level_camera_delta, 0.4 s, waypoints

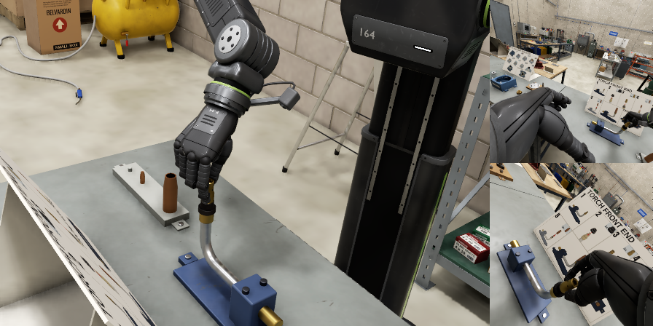R -15 413 638, 0 100 1, -52 1 -86, 3, tips 5 29 104, 18 50 105, 6 38 58, -8 34 53, -18 34 48. L 400 170 628, -75 63 18, 19 -6 98, 81, tips 13 10 103, 18 -89 104, 3 -89 105, -11 -90 102, -24 -88 86. Base. Camera 570, 4 49 87, 100 -9 0

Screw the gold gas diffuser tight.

R500499501500500500508t500495500i503504500m500500500r500500499l500500500 L500500500 B500500500
